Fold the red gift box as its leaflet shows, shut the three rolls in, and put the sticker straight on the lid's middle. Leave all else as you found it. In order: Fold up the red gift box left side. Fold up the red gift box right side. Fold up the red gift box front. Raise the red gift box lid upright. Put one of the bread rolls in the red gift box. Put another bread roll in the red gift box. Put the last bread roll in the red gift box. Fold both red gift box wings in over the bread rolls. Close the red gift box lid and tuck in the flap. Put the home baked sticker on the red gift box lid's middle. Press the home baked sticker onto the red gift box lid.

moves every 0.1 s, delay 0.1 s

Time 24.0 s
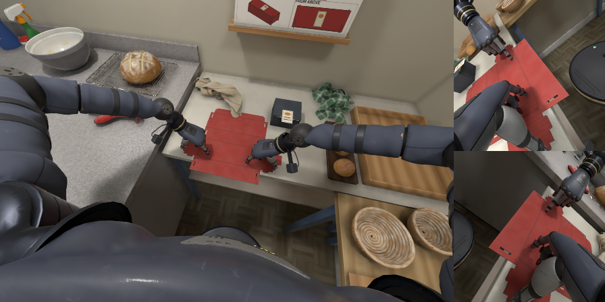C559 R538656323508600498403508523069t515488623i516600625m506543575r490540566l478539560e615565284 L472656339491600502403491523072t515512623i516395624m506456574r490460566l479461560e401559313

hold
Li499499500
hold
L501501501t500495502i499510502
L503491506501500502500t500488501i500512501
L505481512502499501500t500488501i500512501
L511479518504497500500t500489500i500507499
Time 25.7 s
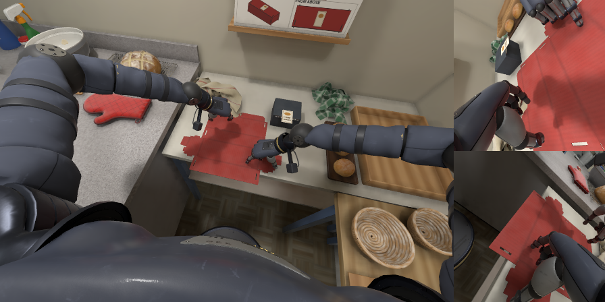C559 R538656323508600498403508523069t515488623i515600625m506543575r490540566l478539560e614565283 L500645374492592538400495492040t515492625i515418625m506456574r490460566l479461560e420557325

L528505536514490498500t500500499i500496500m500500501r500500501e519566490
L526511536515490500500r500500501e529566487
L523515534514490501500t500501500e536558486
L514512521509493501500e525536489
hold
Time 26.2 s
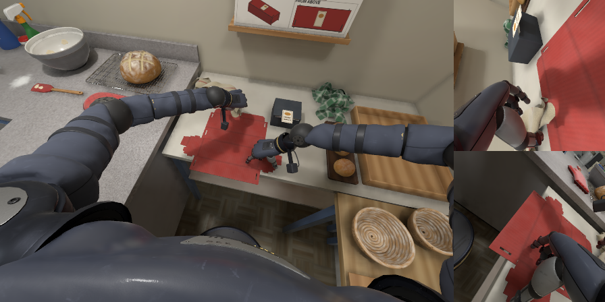C559 R538656323508600498403508523069t515488623i516600625m506543575r490540566l478539560e615565283 L515648394486581557403501475038t515490624i515417625m506456575r490460566l479461559e434587321

hold
hold
Ri500491502
hold
L501502501
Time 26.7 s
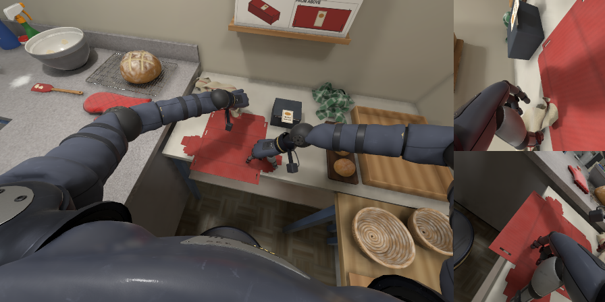C559 R538656323508600498403508523069t515488623i515600625m506543575r490540566l478539560e615565283 L516649395484579559404502472038t515489624i515417625m506456575r490460566l479461559e436590319

L501502501
hold
hold
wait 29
L501507503e505506497
L502514506e510513494
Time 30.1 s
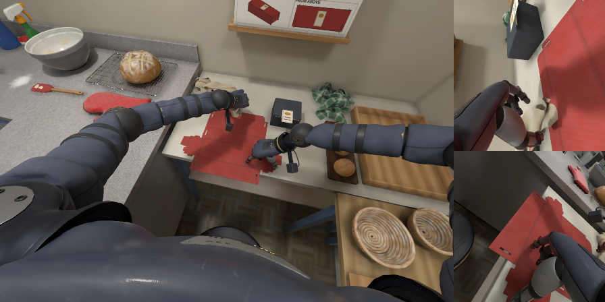C559 R538656323508600498403508523069t515488623i515600625m506543575r490540566l478539560e615565283 L516649396484579559404501472038t515489624i515417625m506456575r490460566l479461559e436590319

L502518507e512515493
L501516506e511513493
L501510504e507508495
hold
Lt501500500
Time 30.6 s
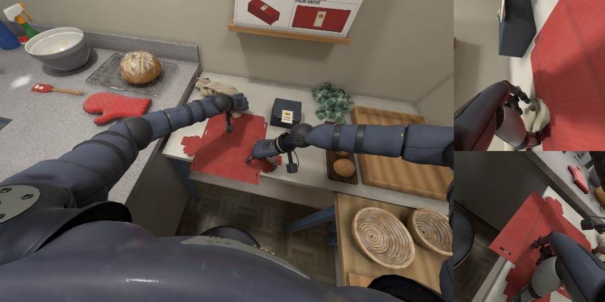C559 R538656323508600498403508523069t515488623i515600625m506543575r490540566l478539560e614565283 L517656398484579559404501473039t514490624i515417625m506456575r490460566l479461559e441597316

Lt501495500i500504500
Li500505500
Li500505500
Lt501496500i500505500
Lt502496500i500505500
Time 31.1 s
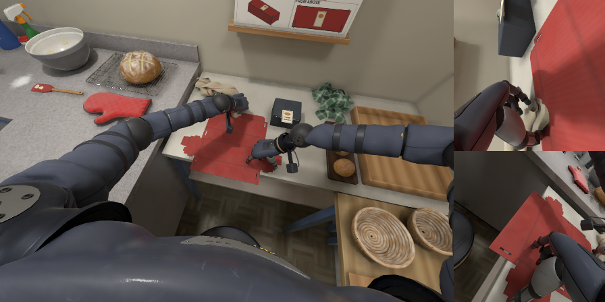C559 R538656323508600498403508523069t515488623i515600625m506543575r490540566l478539560e615565284 L516657398484579559404501472034t513487624i515421625m506456575r490460566l479461559e441597316

Lt502496500i500505500
Ri501491502 Lt502496500i500505500
Lt502495500i500505500
Lt502495500i500505500
Lt502495500i500505500
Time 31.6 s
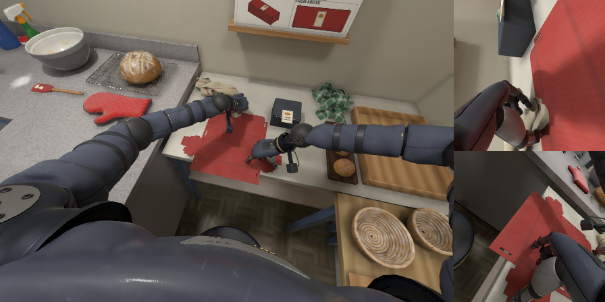C559 R538656323508600498403508523069t515488623i515600625m506543575r490540566l478539560e615565284 L516657398484579559404501472027t513485624i515428626m506456575r490460566l479461559e441597316

Lt502495500i500505500
Lt502494500i500506500
Li500506500
Lt501494500i500506500
Lt502494500i501506500
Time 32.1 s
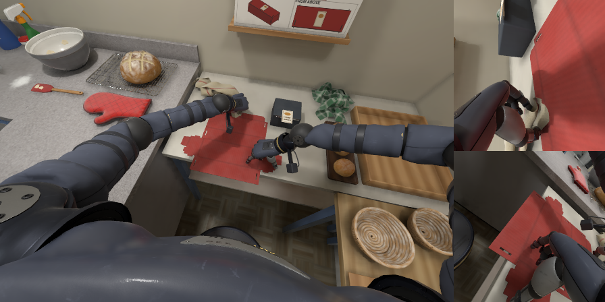C559 R538656323508600498403508523069t515488623i515600625m506543575r490540566l478539560e615565284 L516657398484579559404501472019t513481625i515437626m506456575r490460566l479461559e441597316

Lt502493500i501506500
Lt502493500i501506500
Lt502493500i501506500
Ri501492502 Lt502492499i501507499
Lt502491499i501508498
